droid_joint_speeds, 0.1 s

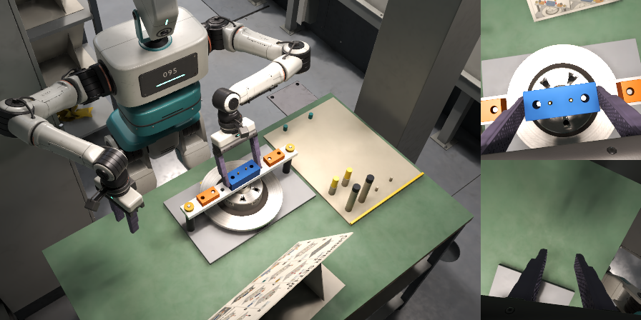R joints 134 49 -126 87 -63 91 104, 484 -331 214, 0 0 -100, -96 -28 0, 45. L joints 102 22 -88 105 -98 91 85, 483 49 156, 34 1 -94, 5 -100 0, 110. Torso joints 373. Base. Camera 1218 -507 1414, -49 37 -79, 56 83 3

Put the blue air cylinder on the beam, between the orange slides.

[0.00, 0.00, 0.00, 0.00, 0.00, 0.00, 0.00, 0.65, 0.00, 0.00, 0.00, 0.00, 0.00, 0.00, 0.00, 0.03, 0.000, 0.000, 0.000, 0.00]
